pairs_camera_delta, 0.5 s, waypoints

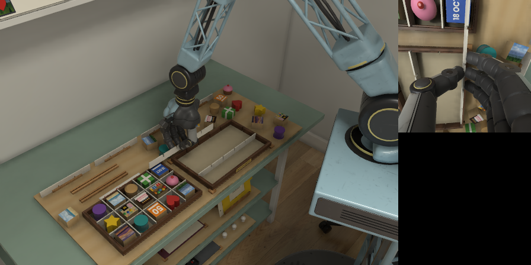R -62 33 1383, -10 73 67, -72 -53 46, 0, tips 0 -12 175, 30 9 177, 0 9 177, -30 9 177. Base. Camera 987, 2 -78 -63

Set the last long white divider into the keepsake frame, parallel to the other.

position x=+108 y=-14 z=+40 rotation rx=-0.7 ry=+0.0 rz=+0.0 thumb thumb_x=+0 thumb_y=+19 thumb_z=-9 index index_x=+0 index_y=-9 index_z=-4 middle middle_x=+0 middle_y=-10 middle_z=-4 ring ring_x=+0 ring_y=-9 ring_z=-4 | base forward=+0 left=+0 turn_left=+0.0
